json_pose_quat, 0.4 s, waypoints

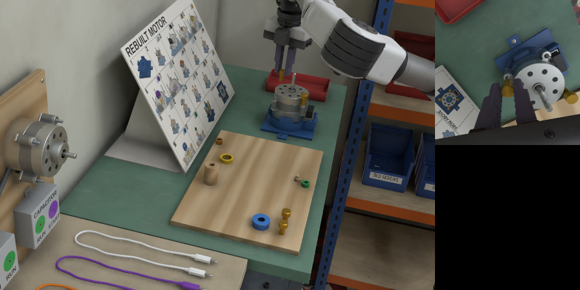R 670 -185 132, 0 0 -100, -92 39 0, 17. Camera 635 1193 737, 11 -84 -53, -98 -18 8
{"arm": {"position": [0.670, -0.185, 0.132], "rotation": [0.001, -0.552, 0.834, 0.002], "gripper": 0.017}}

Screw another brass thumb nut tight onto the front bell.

{"arm": {"position": [0.671, -0.183, 0.129], "gripper": 0.012}}
